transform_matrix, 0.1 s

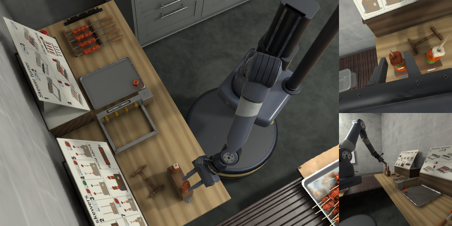R 601 61 187, 68 -30 -67, -40 -91 0, 37. Base. Camera 904 178 1621, -31 -23 -92, -62 78 2
matrix: 0.616 -0.404 0.676 0.601 -0.273 -0.915 -0.298 0.061 0.739 -0.001 -0.674 0.187; gripper: 0.037
base: 0.000 0.000 0.000

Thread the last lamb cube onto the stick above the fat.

matrix: 0.616 -0.404 0.676 0.576 -0.272 -0.915 -0.298 0.067 0.739 0.000 -0.674 0.202
